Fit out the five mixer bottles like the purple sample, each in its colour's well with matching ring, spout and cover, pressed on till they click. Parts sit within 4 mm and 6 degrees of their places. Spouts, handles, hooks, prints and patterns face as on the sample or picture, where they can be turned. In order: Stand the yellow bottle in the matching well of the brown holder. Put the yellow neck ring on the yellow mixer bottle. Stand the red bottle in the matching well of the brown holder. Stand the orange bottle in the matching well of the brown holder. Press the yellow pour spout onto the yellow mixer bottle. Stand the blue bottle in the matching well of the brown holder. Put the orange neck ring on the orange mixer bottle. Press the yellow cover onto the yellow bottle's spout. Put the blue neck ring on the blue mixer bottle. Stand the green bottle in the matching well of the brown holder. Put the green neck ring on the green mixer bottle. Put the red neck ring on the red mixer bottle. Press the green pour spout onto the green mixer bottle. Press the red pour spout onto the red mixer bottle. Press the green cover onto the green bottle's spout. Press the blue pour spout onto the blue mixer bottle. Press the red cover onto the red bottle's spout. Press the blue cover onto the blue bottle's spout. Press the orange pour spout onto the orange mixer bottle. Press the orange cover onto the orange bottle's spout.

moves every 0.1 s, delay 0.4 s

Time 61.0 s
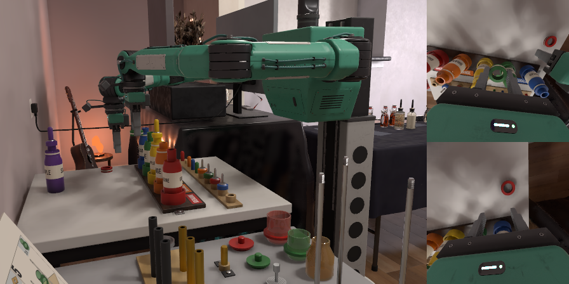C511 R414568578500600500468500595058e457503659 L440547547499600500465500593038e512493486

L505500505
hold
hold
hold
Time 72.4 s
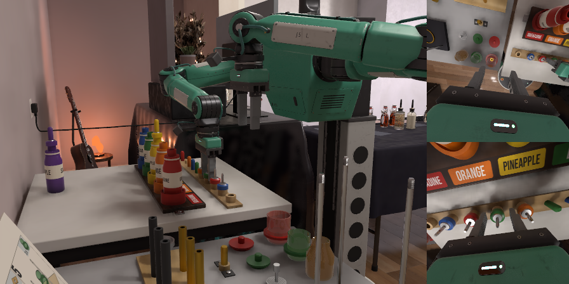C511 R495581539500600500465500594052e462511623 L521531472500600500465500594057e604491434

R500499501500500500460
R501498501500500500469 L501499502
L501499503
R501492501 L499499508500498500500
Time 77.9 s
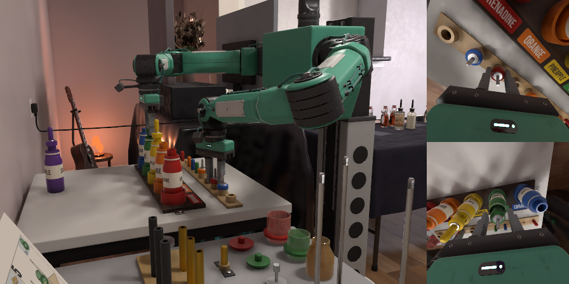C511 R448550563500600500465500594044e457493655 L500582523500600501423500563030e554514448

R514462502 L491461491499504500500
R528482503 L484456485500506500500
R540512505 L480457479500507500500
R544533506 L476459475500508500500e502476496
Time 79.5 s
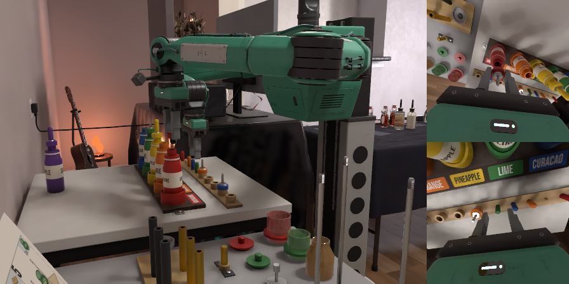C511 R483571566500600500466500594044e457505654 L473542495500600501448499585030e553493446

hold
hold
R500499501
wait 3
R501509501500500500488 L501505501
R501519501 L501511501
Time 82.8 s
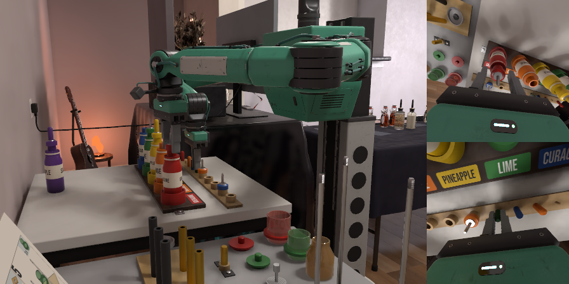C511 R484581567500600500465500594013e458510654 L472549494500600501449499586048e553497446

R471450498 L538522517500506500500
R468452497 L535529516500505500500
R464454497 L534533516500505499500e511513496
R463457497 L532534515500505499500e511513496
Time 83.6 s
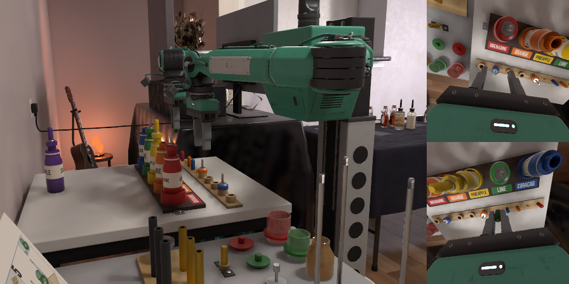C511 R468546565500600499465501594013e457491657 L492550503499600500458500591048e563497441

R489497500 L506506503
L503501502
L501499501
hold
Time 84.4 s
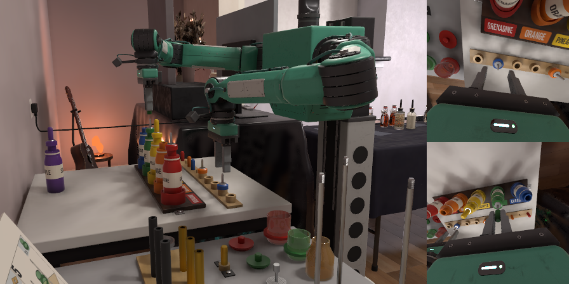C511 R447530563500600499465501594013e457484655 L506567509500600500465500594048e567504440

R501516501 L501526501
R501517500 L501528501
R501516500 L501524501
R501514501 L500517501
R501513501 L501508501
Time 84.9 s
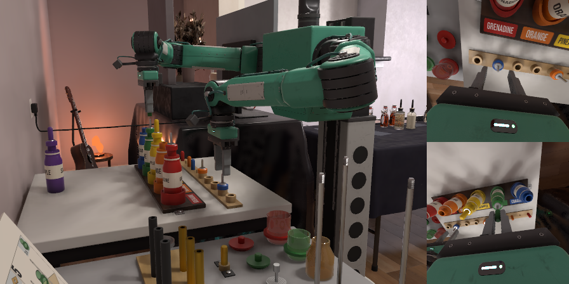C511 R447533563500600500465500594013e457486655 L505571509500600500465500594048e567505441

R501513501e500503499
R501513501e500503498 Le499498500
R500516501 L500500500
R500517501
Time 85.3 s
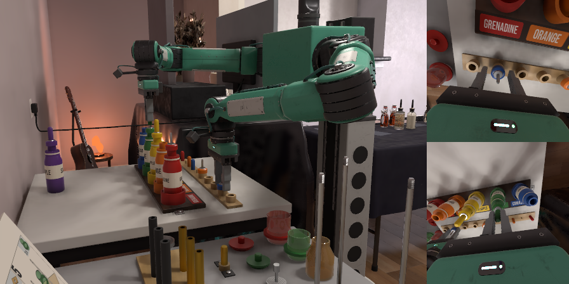C511 R447540562500600500465500594013e457489655 L505581509500600500465500594048e567510441

R500515501
R500509501
R500502501
R501497501
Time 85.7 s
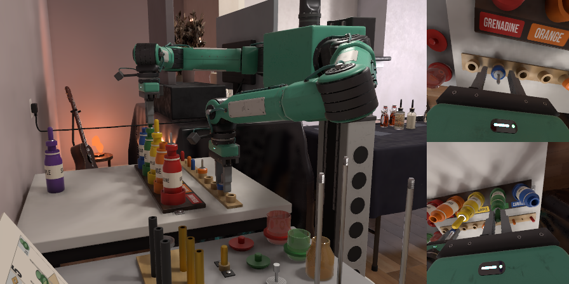C511 R448541562499600499465501594013e457489655 L506581509499600500465500594048e567510441

R501493502
R502492502
hold
hold
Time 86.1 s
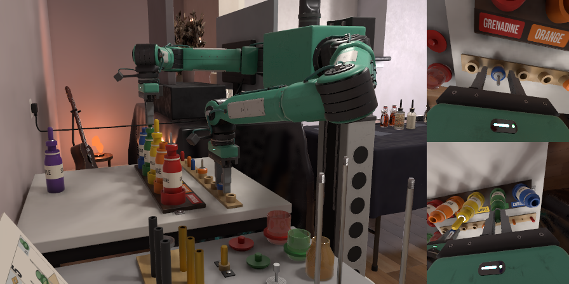C511 R447541562500600499465500594013e457489655 L506582509500600500465500594048e567510441

hold
hold
hold
R501503501
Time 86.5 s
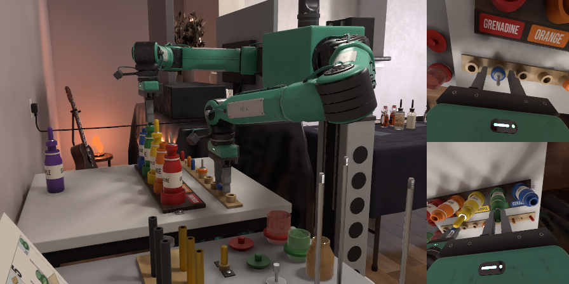C511 R448540562500600499465501594013e457488655 L506582509500600500465500594048e567510441

R501506501
R501505501
hold
hold
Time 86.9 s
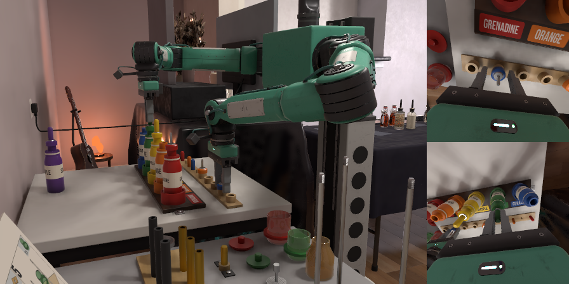C511 R447540562500600499465501594013e457488655 L506582509500600500465500594048e567510441

R501501501500500500520 L500499501500500500460
L500499501500500500460
L500499501500500500460
hold
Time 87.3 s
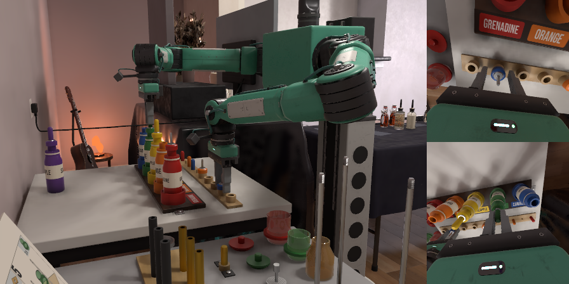C511 R448541562500600499465500594013e457489655 L506582509500600500465500594048e567510441

R501495501 L501495501
R501489501 L501488501
R501479506 L497478505
R503468514500501500500 L490467513
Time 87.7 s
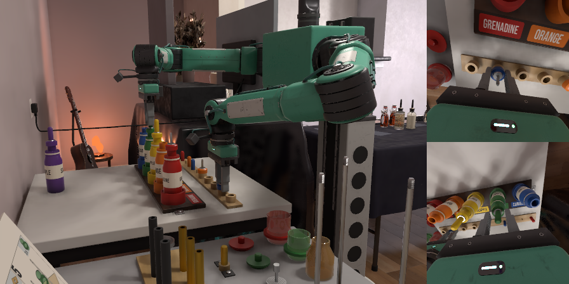C511 R447542562500600499465500594033e457489655 L505582509500600500465500594030e567510441

R506466526500503500500 L483461522
R508473539500504500500 L477460528e463485515
R510483548500504500500 L474462532e458485520
R511492552500505500500 L472463535e457486523
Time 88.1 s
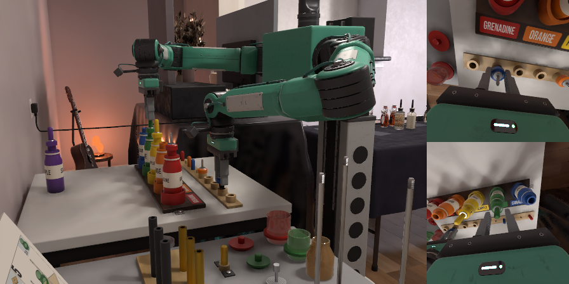C511 R448536564500600499466500594033e457487656 L504576510500600500465500594030e566508441

R511497551500505500500 L471466535e457486527
R511500551501505499500 L470467535e459484528
R512502551501505499500 L470469536
R512504551500506500500 L469470537
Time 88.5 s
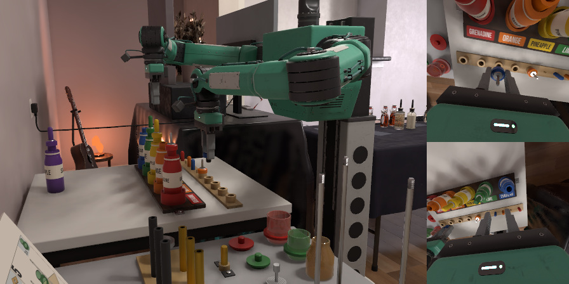C511 R451526580499600499471500596033e459482669 L494559522500600500465500594030e552502447

R512504551500506500500e524504548 L468471538
R512506552501505500500e527504547 L468475538
R511506549501505500500e528505542 L467477538
R511506547500505499500e531507541 L466480539
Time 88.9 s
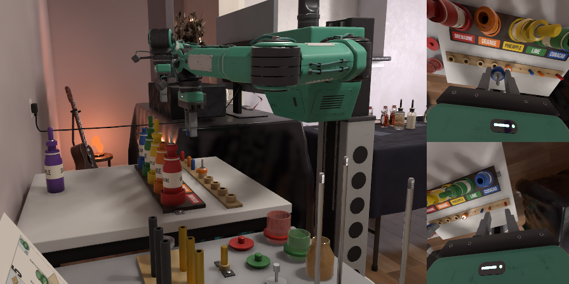C511 R455527601500600499478500598033e465484690 L481546537500600500465500594030e535496458

R509504538500504499500 L465484541
R507502527 L465488541
R504500514501501500500 L465495541
L464502540
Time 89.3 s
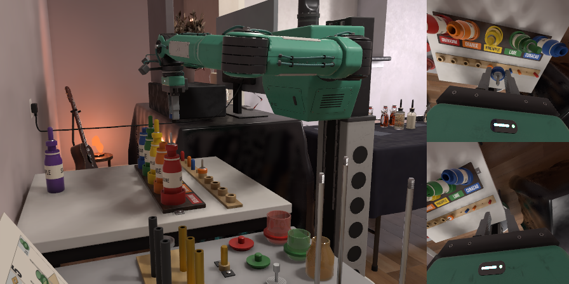C511 R459530623499600500486500599033e476486710 L466536553501600500465500594030e520490474

L466510538
L469518535e486505549
R502499500 L478522526
L488519514
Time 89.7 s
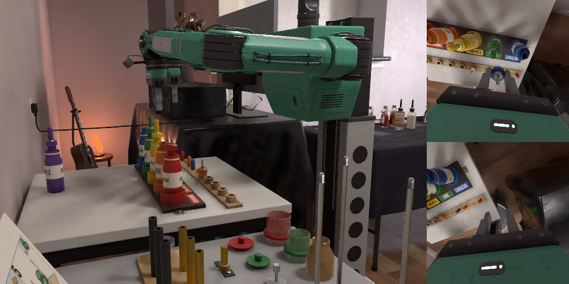C511 R461531633500600500489501599033e485488721 L451532570501600500465500594030e508487494

L497513503
hold
hold
L501499500
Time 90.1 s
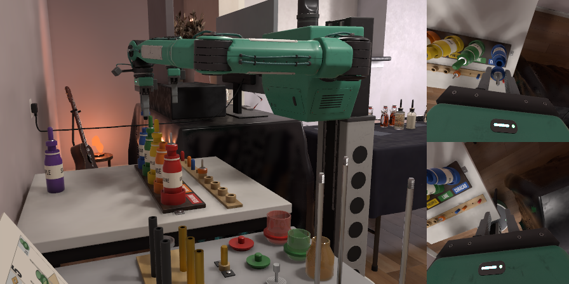C511 R461531633500600500489500599033e485488721 L439539584501600500465500594030e502489514

L501499500
hold
hold
R502499497 L502499497
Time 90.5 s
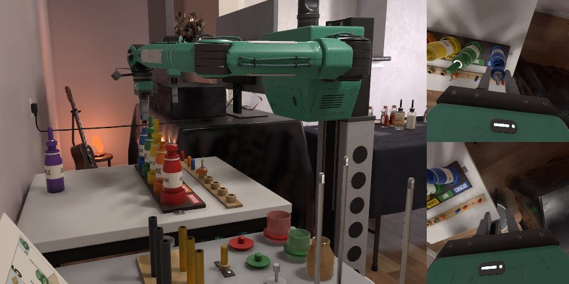C511 R462531633500600500489500599033e485488721 L439542584500600500465500594030e502491515

hold
hold
hold
R502499500 L502505500
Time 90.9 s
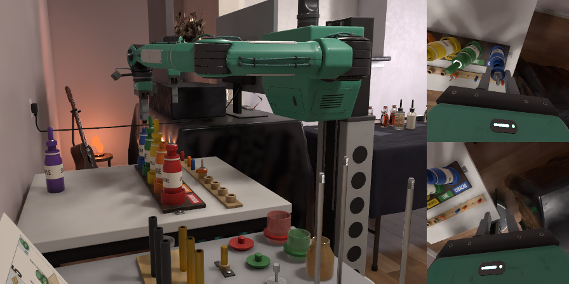C511 R461531633500600500489500599033e485488721 L438542584500600500465500594030e502491515

L502511500
L502514499
L501514499
L501513499
L502512500
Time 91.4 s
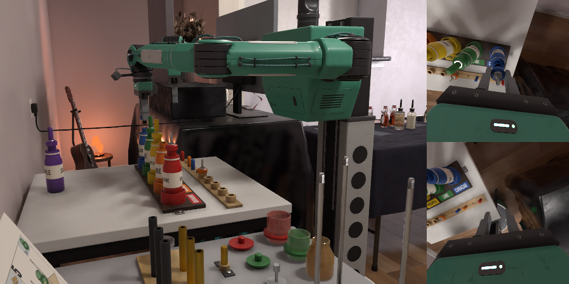C511 R462531633500600500489500599033e485488721 L439543584500600500465500594030e502491515

L502512499
L502514499
L501516499
hold
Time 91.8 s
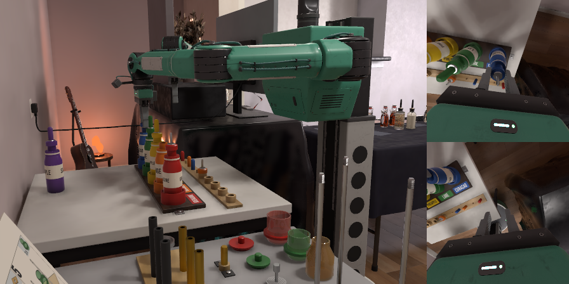C511 R462531632500600500489500599033e485488721 L439549583500600500465500594030e502495515

L501509499
L501503499
L501502499
L502501499
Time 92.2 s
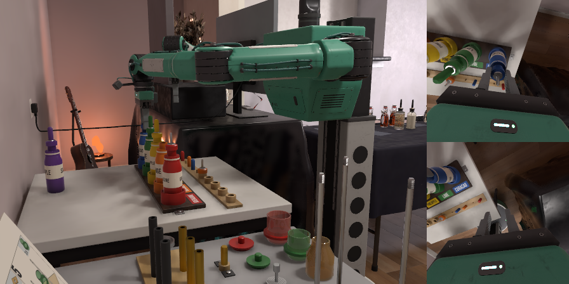C511 R462531633500600500489500599033e485488721 L439550584499600500465500594030e502496515

hold
hold
L502501499500500500514
hold
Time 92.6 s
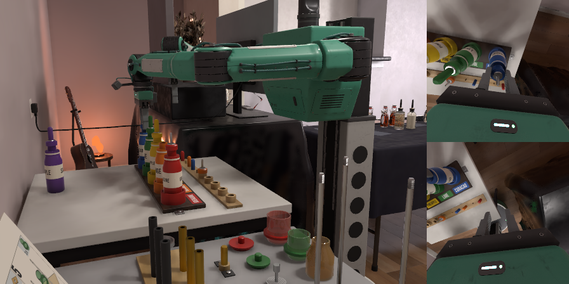C511 R462531633500600500489500599033e485488721 L438550584500600500465500594030e502496515

hold
hold
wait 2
L501501499
L501499499
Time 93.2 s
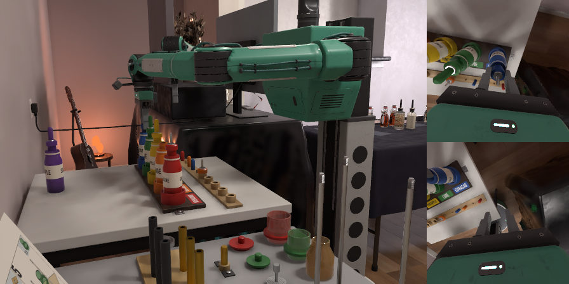C511 R462531633500600500489500599033e485488721 L439550584500600500465500594030e502496514

R501498500 L502497499
R500496503 L502491499
R498494508 L501484500e500491502
R495494519 L502470501
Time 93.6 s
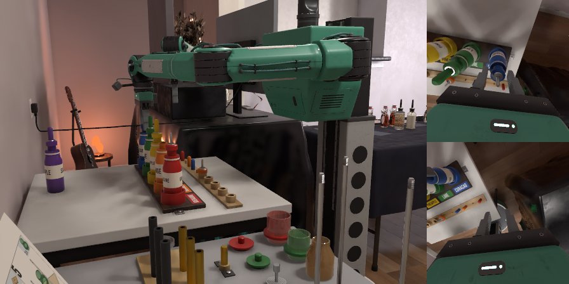C511 R462531633500600500489500599033e485488721 L439550583500600500465500594044e502496514

R492497529 L505461503
R490501534 L516470511e500483503
R490502532 L526488520
R492503524 L531512524
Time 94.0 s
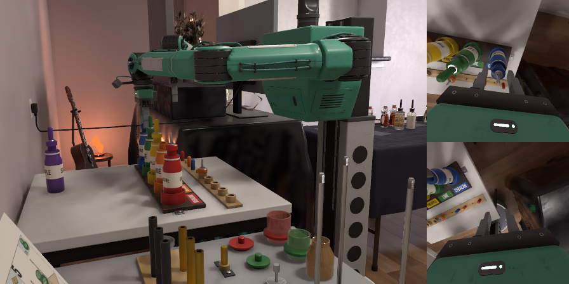C511 R461530634500600500489500599033e486488722 L439547583500600500465500594044e502494514

R495503515 L531530523
R499502506 L529540521
L528541521
L527541521e499523511
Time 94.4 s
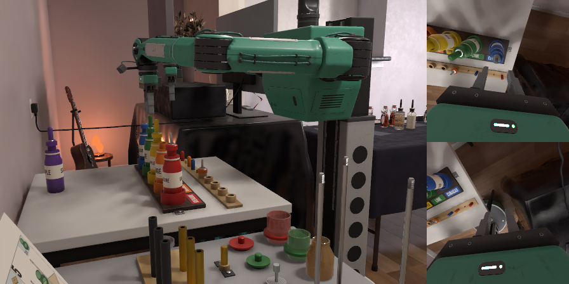C511 R457530647500600499489501599033e495489730 L444536588500600500465500594044e502488515

L527542520e500524511
L525541519e501523510
R501499499 L523538517e501523512
L517528513e501516510
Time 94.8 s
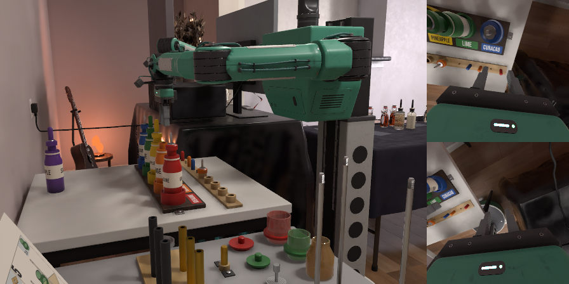C511 R455531651500600500489500599033e497490732 L456551598500600500464500593044e502497517

L512517508
L506507503
hold
hold
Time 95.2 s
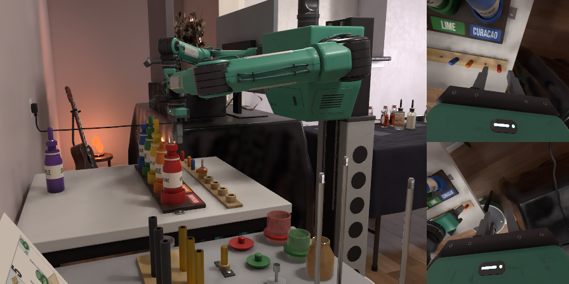C511 R455531651500600500489500599033e497490732 L466569606500600500465500594044e502506521

hold
hold
hold
L500498500
hold
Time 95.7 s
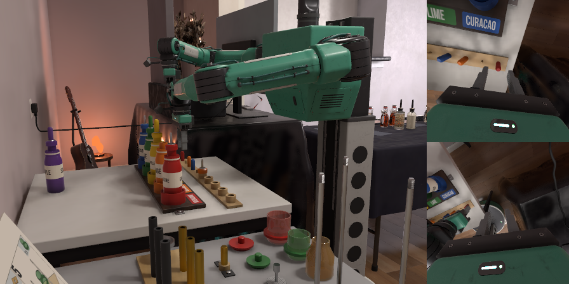C511 R455531651500600500489500599033e497490732 L468573609500600500465500594044e502509522

L501499500
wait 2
L501509500500500500488
L501518500
L501522499
L501519499
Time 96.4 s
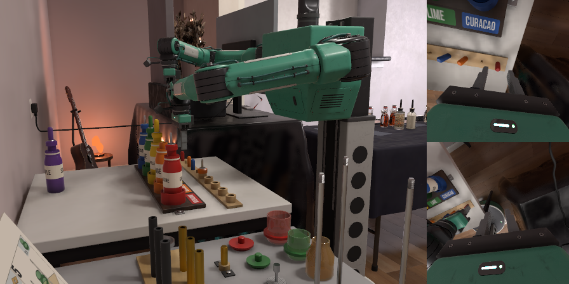C511 R455531651500600500489500599033e497490732 L468573609500600500465500594044e502509523

L502511499
L502503500
hold
hold
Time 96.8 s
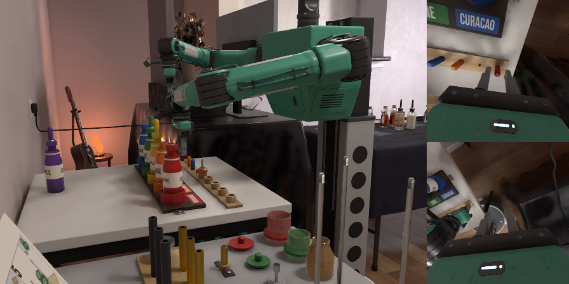C511 R455531651500600500489500599033e497490732 L468581609500600500465500594032e502512523

L501499499500500500468
hold
hold
hold
L501495500
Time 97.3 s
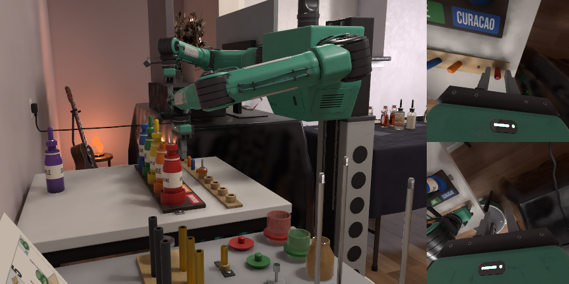C511 R455531651500600500489500599033e497490732 L468583609500600500465500594032e503514524

L501489500
R502498496 L501480493
R504498490 L502471481e499483481
R508502479500498500500 L502467468e501481470
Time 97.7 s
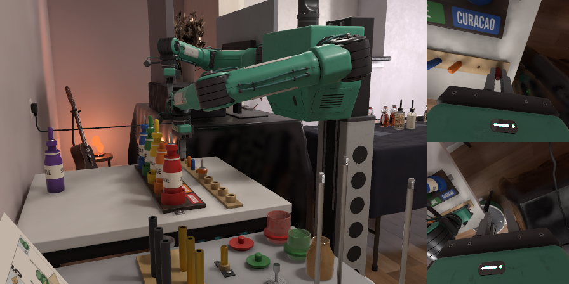C511 R455531651500600500489500599033e497490732 L468583609500600500465500594013e503514524

R513510465500497500500 L502470458e505481460
R516518456500496501500 L502474452
R518523452500495501500e469501471 L502476450
R519526451500495500500 L502478450
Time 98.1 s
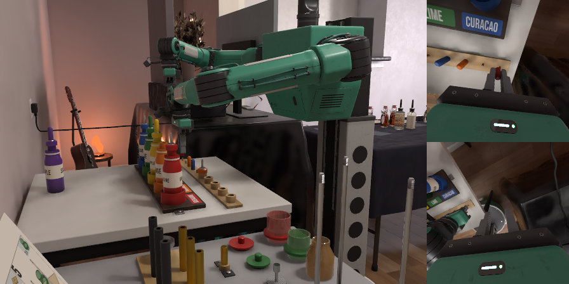C511 R455531650500600500489500599033e496490731 L468575606500600500465500594013e502510520

R518526451500495500500 L502478450500500500500
R518527452499496500500 L503479450
R517527453499496500500 L503480449
R517527453500495500500e471513456 L502480449e522487461
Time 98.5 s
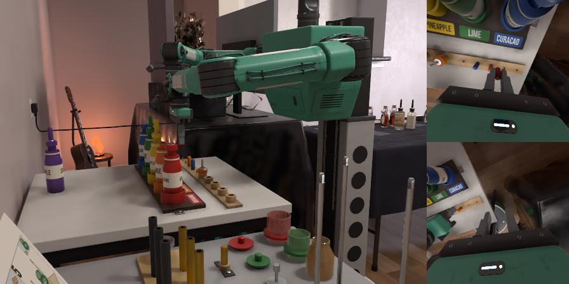C511 R461538633500600500483500599033e485490722 L469564587500600500465500594013e506503502

R517528452500495500500e473512452 L502481449e523487463
R518528452499495500500 L502481449e524490466
R518528453499496500500 L503481450e525490468
R517528455500496500500 L502481450
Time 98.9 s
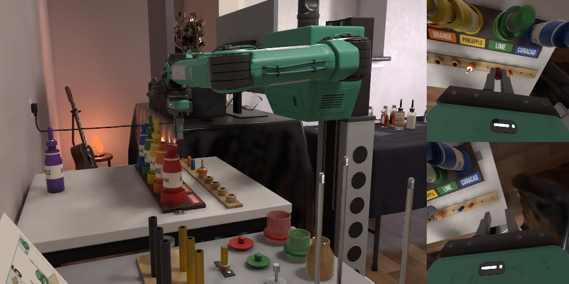C511 R467548616500600500478500598033e472494705 L470556569500600501465499594013e514499484

R516528457500496500500 L502481449
R513522464499496501500 L502482449
R510515476 L503483449
R506508488500499500500 L502482450
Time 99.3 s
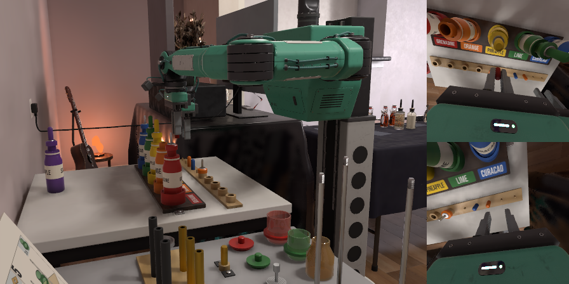C511 R475562593500600500471500596033e462500684 L470548545500600501465499594013e524493469

R503503496 L502482450e528491479
L502483451
L502484453
L502487461
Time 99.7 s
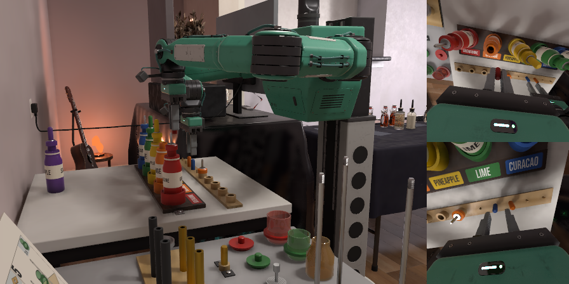C511 R480572578500600500466500594033e459507667 L471540523500600501465499594013e537491457

L501491473
L501495485
hold
hold
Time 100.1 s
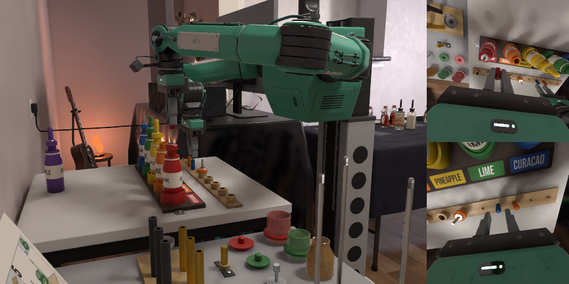C511 R481573577500600500466500594033e459508666 L472533502500600501465499594013e549487449

hold
hold
hold
R500500502 L501499502
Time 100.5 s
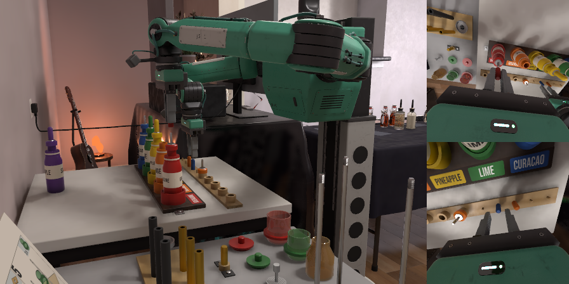C511 R481573577500600500466500594033e459508666 L473531494500600501465499594013e552487446

hold
hold
hold
hold
R501509500 L500505501
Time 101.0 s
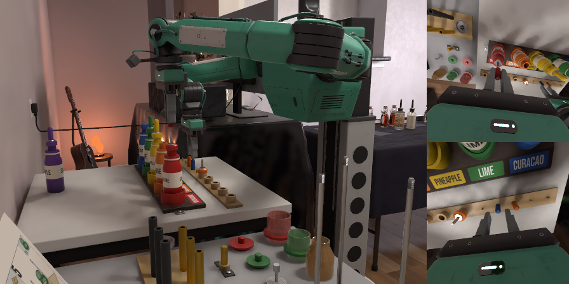C511 R481573577500600500466500594033e459508666 L473531494500600501465499594013e552487446

R501518500 L500511501
R501522501 L501516501
R500518501 L501516501
R501511501 L501516501e498505501
L501515501
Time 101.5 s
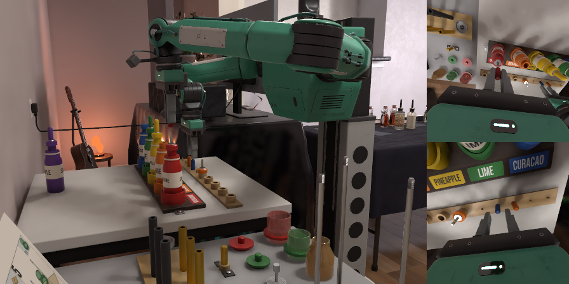C511 R481573577500600500466500594033e459508666 L473531494500600501465499594013e552487447

R501500500 L501513500
L501512501
L501512501
L501515500
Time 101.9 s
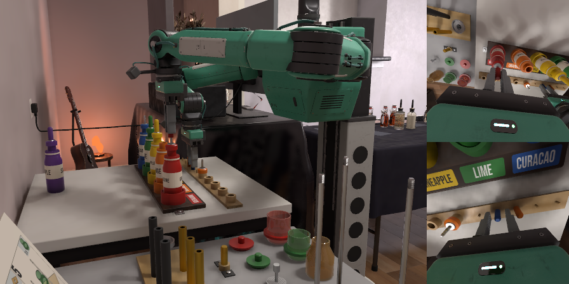C511 R480581578500600501466500594033e459512666 L472538494500600500465499594013e552490446

L501516500
L501515500
L501509500
L502502500
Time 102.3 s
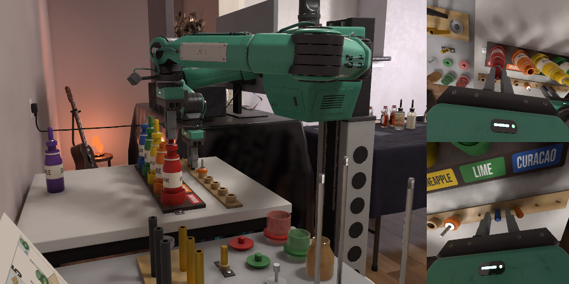C511 R481582578500600500466500594033e459513666 L472542494499600500465499594013e552492446

L502497500
L502493501
hold
hold
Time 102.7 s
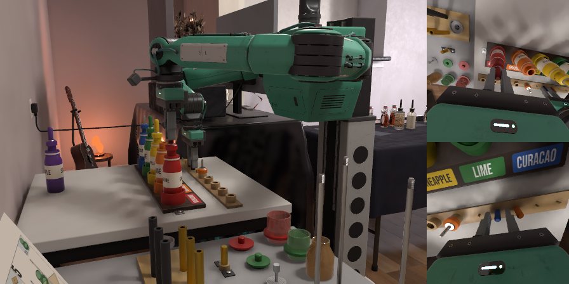C511 R481582578500600500466500594033e459513666 L472542494499600500465500594013e552492446

L501497501
hold
hold
hold
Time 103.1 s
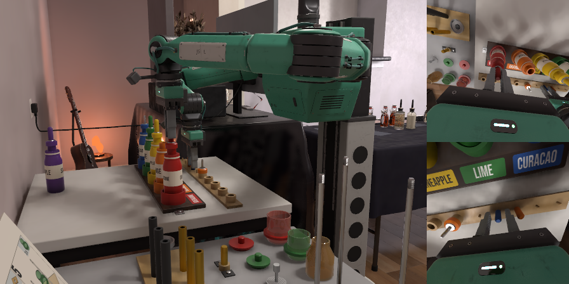C511 R480582577500600500466500594033e459513666 L472541494500600501465499594013e552491446

L501503501
L501506501
hold
hold
